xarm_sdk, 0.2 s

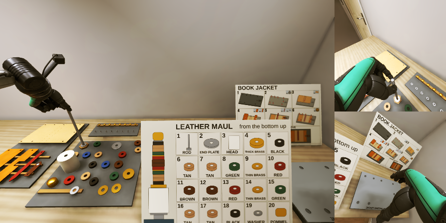R 379 -425 251, 0 0 -100, 97 -26 0, 96, tips 15 -12 123, 21 106 124, 4 106 125, -13 107 122, -28 104 102. L 592 454 225, 44 -14 -89, -31 -95 0, 7, tips 15 -31 125, 15 -62 125, 6 -44 74, -10 -41 66, -22 -39 59. Base. Camera 158 6 465, 87 6 -49, 7 -100 -1
right.set_servo_cartesian([378.7, -425.2, 251.3, -179.7, 0.0, 74.9])
right.set_gripper_position(850)
right.move_thumb(15.0, -12.0, 123.1)
right.move_index(21.1, 105.6, 124.2)
right.move_middle(3.9, 106.3, 125.3)
right.move_ring(-12.5, 106.7, 121.6)
right.move_little(-28.1, 104.4, 102.2)
left.set_servo_cartesian([592.0, 454.4, 225.3, 179.8, -27.5, -17.7])
left.set_gripper_position(61)
left.move_thumb(14.8, -31.1, 124.5)
left.move_index(15.5, -62.3, 125.4)
left.move_middle(6.4, -43.8, 74.4)
left.move_ring(-9.7, -40.6, 66.3)
left.move_little(-21.5, -39.0, 59.3)
base.move(0.0, 0.0, 0.0)

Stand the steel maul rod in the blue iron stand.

right.set_servo_cartesian([378.8, -425.3, 251.2, -179.7, 0.0, 74.9])
left.set_servo_cartesian([592.3, 452.4, 225.0, 179.8, -27.5, -17.7])
left.move_thumb(15.0, -31.2, 124.5)
left.move_index(15.1, -62.4, 125.5)
left.move_middle(6.3, -43.7, 74.4)
left.move_ring(-9.7, -40.6, 66.4)
left.move_little(-21.3, -39.0, 59.3)
base.move(0.1, -0.1, 0.0)
